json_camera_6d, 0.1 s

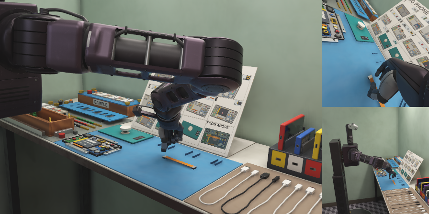R 14 128 974, -4 98 19, 20 -18 96, 9, tips 14 24 91, 15 54 91, 6 36 63, -8 34 56, -18 33 50. Base. Camera 387, 3 -97 -24
{"arm": {"position": [0.014, 0.128, 0.974], "rotation": [-0.980, -0.073, 0.185, 0.195, -0.175, 0.965], "gripper": 0.009, "thumb": [0.014, 0.024, 0.091], "index": [0.015, 0.054, 0.091], "middle": [0.006, 0.036, 0.063], "ring": [-0.008, 0.034, 0.056], "little": [-0.018, 0.033, 0.050]}, "base": [0.000, 0.000, 0.000]}

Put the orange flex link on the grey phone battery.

{"arm": {"position": [0.029, 0.130, 0.968], "rotation": [-0.934, -0.110, 0.341, 0.356, -0.177, 0.918], "gripper": 0.009, "thumb": [0.014, 0.024, 0.091], "index": [0.015, 0.054, 0.091], "middle": [0.005, 0.037, 0.062], "ring": [-0.009, 0.033, 0.055], "little": [-0.018, 0.033, 0.049]}, "base": [0.000, 0.000, 0.000]}
